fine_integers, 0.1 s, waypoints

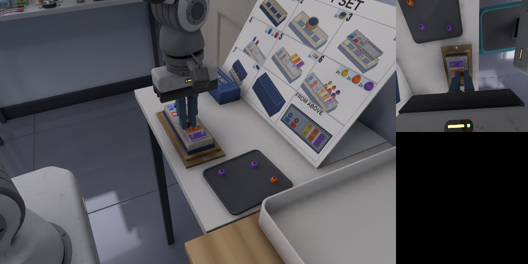R 411 102 64, 0 0 -100, -100 6 0, 8. Camera 225 -323 417, 34 69 -64, 89 -46 -2
41092,10249,6440,-21531,22814,-35,845

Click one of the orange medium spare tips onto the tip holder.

41171,10184,6222,-21637,22793,-51,386
